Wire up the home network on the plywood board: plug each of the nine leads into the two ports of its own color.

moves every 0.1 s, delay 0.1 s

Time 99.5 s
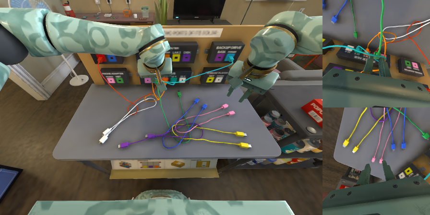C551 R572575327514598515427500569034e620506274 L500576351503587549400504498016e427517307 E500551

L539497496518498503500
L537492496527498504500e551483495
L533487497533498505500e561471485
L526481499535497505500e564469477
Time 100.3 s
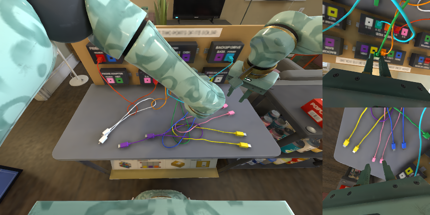C551 R572575327514598515427500569034e619506274 L523565349491527596400498491016e470503297 E500551

L498487499507499501500e509493491
L498492500
L499496500501500500500
hold
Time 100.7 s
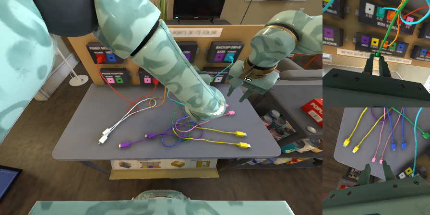C551 R572575327514598515427500569034e620506274 L522560349490517598401497490016e476500292 E500551

L500499499500500500500
hold
hold
L489499498
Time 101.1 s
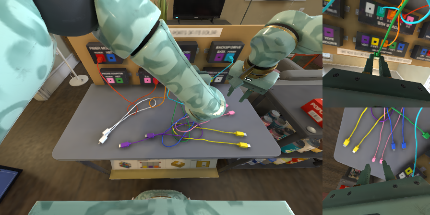C551 R572575327514598515427500569034e620506274 L522560349490516598400497490016e476500292 E500551

L477499496499500500500
L465501496497500500500e478484501
L456504497495500500500e470482502
L450507498491500499500e459483504
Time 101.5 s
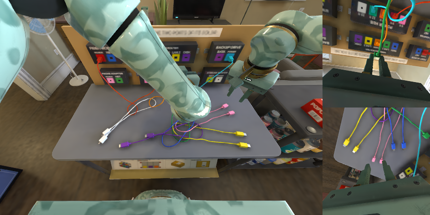C551 R572575327514598515427500569034e620506274 L511560348491519598400497491016e470495292 E500551

L446510501489500499500e451485505
L445513503488501499500e449488503
L446516505488501499500e450490500
L448518507488501499500e454493497
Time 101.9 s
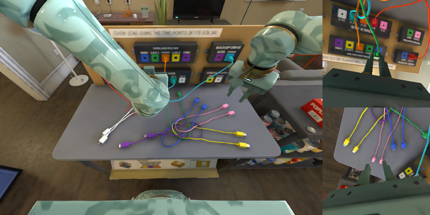C551 R572575327514598515427500569034e620506274 L488565349492535593400497493016e450489294 E500551

L449520509488501500500e458494494
L451521511488501500500e454501496
L452523513487501499500e440515499
L454526515488501499500e433527500
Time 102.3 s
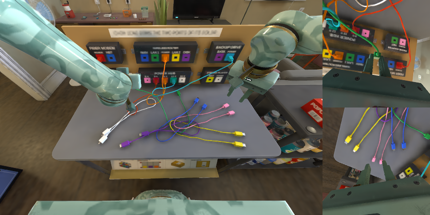C551 R572575327514598515427500569034e619506274 L466574354494551586400497495016e430488293 E500551

L455531516489502499500e437537499
L460533520491502499500e447541498
L465534523492501499500e459544499
L474532522495501500500e472542501
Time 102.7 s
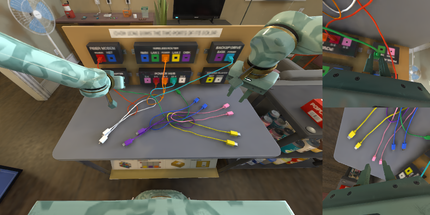C551 R572575327514598515427500569034e620506274 L448588362497564577400498498016e404502293 E500551

L484526520e482538503
L493518515500500500500e491529503
L497512510e498519504
L500505505e499511502
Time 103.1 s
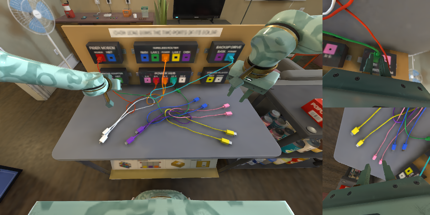C551 R572575327514598515427500569034e620506274 L442598370498567574400498499016e396518294 E500551

L500503502e499507501
L500500501e497505499
Le497506499
hold
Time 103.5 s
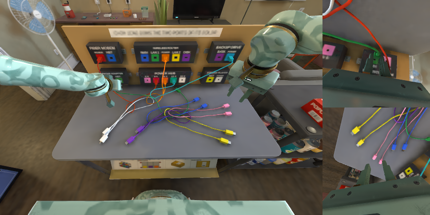C551 R572575327514598515427500569034e620506274 L442600371498567574400498498016e395522294 E500551

hold
hold
L501500507e501507502
L501501515e501512503
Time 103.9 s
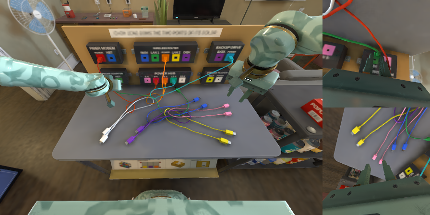C551 R572575327514598515427500569034e620506274 L442600372498567574400498499016e394523294 E500551

L500501517
L500500515501501500500
L500499514
L500499515501500500500
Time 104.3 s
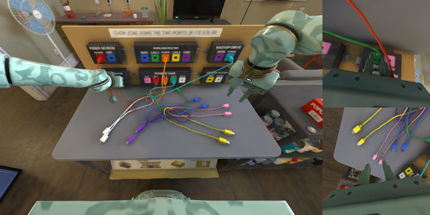C551 R572575327514598515427500569034e620506274 L443600379498566575400498499016e396527296 E500551

L500499517502500500500
L500500518504500501500
L500500515
hold
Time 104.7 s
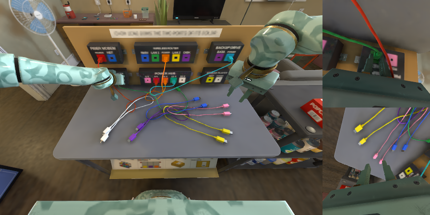C551 R572575327514598515427500569034e620506275 L443601384498565576400498499017e399528299 E500551

hold
hold
L500499504500500499500
L500499499498500499500
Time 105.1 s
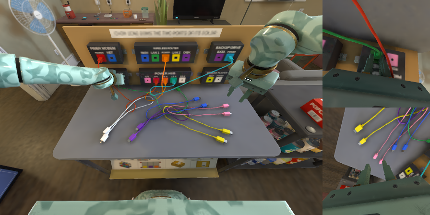C551 R572575327514598515427500569034e620506275 L442601384498565576400498499016e399528299 E500551

L501499498
L501499498
hold
hold
L501499498499501500518
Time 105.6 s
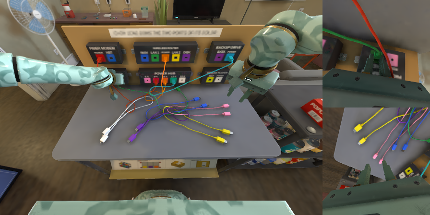C551 R572575327514598515427500569034e620506274 L442601383498566575400498498016e398528297 E500551

hold
L501499498500500500500
hold
hold
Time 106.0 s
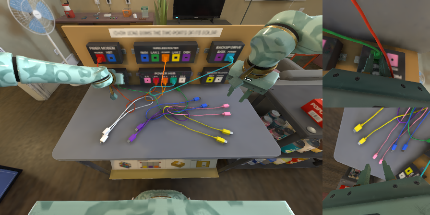C551 R572575327514598515427500569034e620506274 L442600383498566575400498499018e399528297 E500551

hold
hold
hold
R510502500500502499500e506507497 L503490494
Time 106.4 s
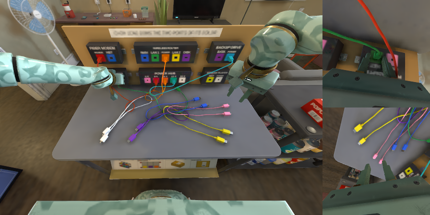C551 R572575327514598515427500569034e620506274 L443600383498566575400498499034e398527297 E500551

R522504501501504498500e511513493 L507479488
R533506503502509496500e512513491 L511469481499499499500
R541508503503514493500e512515491 L513463475498497497500
R546509504505517490500e512517491 L509464470495490490500
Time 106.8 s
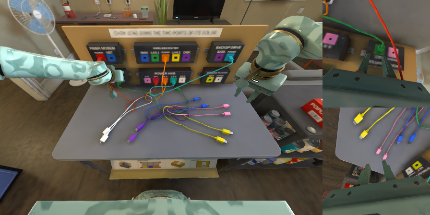C551 R583577328520597515435502576034e623510272 L446590377498567575400500498034e397522296 E500551

R550510505506519489500e511516491 L505468465491483484500
R551510505507520489500 L501474463489478481500
R550510504507519489500 L497480464488475480500
R545509504506515491500 L494485464488474481500
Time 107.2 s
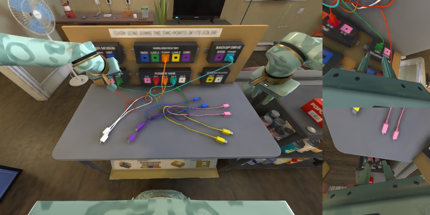C551 R604582330538591515459503591034e628516268 L447578362496576565407520471034e392513289 E500551

R539507504505510494500 L492488463488473482500
R529505502503505497500 L491489462488471483500
R519503501502502498500 L491491462488471485500
R510501501 L489492462488470486500
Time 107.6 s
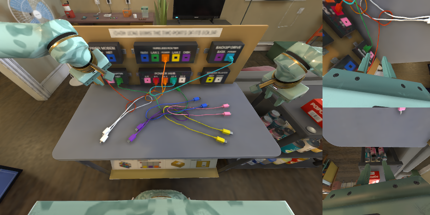C551 R620585331547587514471500596034e631520263 L443572344494589546438533428034e385511282 E500551

L488493462488469488500
L488493462489468489500
L489493461489468491500
L489494462489468493500
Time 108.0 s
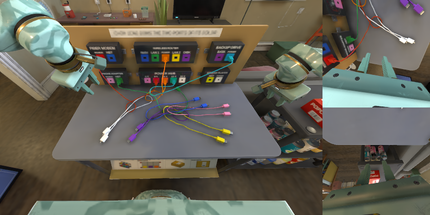C551 R621585331548587514471500596034e631520263 L439569330492595530477528407034e381511277 E500551

L488494462489467494500e492497486
L487495462489467495500
L488495462489467497500
L488495462490467499500
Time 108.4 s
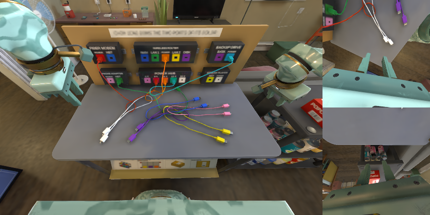C551 R621585331548587515471500596034e631520263 L433566314490599511525513404034e377510271 E500551

L487495461490466501500
L487495460490467502500
L486495460491470503500
L486495460492477503500
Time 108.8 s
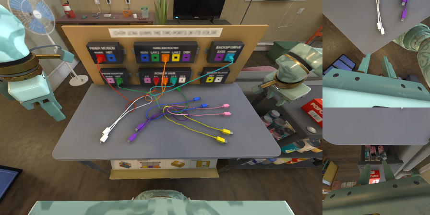C551 R621585331548587515471500596034e631520263 L427564295488599490571501430034e372513262 E500551

L487496461495485503500
L490497470497492502500
L493497479
L497498490
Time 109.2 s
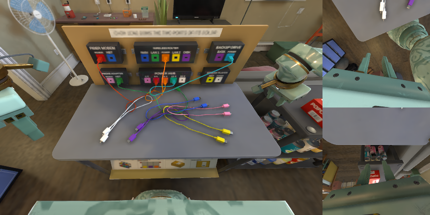C551 R621585331548587515471500596034e631520263 L423563283488598484580500440034e368517255 E500551

hold
L500500499
hold
hold
B500505500
